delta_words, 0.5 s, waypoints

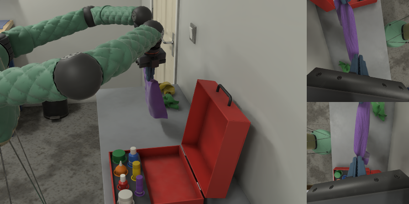R -11 540 1310, -4 97 24, 91 -6 41, 2. L -38 540 1468, 4 97 -24, -96 10 25, 2. Base. Camera 831, 0 45 90, 100 -1 0

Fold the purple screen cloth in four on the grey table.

R up 1 tipaway 0 open 3 L away 1 tipaway 0 open 1 B500500500
